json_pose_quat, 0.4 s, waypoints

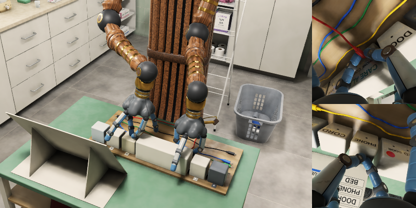R 661 -13 956, 16 -14 -98, 63 77 0, 0, tips 0 -7 179, 120 0 175, 0 7 179, -120 0 175. L 657 219 909, 14 -2 -99, 18 98 0, 5, tips 0 12 177, 140 0 161, 10 -12 177, -140 0 161. Camera 1743 361 1854, -81 -21 -55, -28 96 5
{"right": {"position": [0.661, -0.013, 0.956], "rotation": [0.099, 0.335, 0.936, -0.037], "gripper": 0.000, "thumb": [0.000, -0.007, 0.179], "index": [0.120, 0.000, 0.175], "middle": [0.000, 0.007, 0.179], "ring": [-0.120, 0.000, 0.175]}, "left": {"position": [0.657, 0.219, 0.909], "rotation": [0.069, 0.089, 0.994, -0.006], "gripper": 0.005, "thumb": [0.000, 0.012, 0.177], "index": [0.140, 0.000, 0.161], "middle": [0.010, -0.012, 0.177], "ring": [-0.140, 0.000, 0.161]}}

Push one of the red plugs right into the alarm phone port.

{"right": {"position": [0.661, -0.013, 0.943], "rotation": [0.099, 0.329, 0.938, -0.035], "thumb": [0.000, 0.001, 0.175], "index": [0.120, 0.000, 0.176], "middle": [0.000, -0.003, 0.173], "ring": [-0.120, 0.000, 0.176]}, "left": {"position": [0.656, 0.216, 0.908], "rotation": [0.075, 0.093, 0.993, -0.007], "gripper": 0.000, "thumb": [0.000, -0.012, 0.160], "middle": [0.000, 0.025, 0.148], "ring": [-0.140, 0.000, 0.160]}}
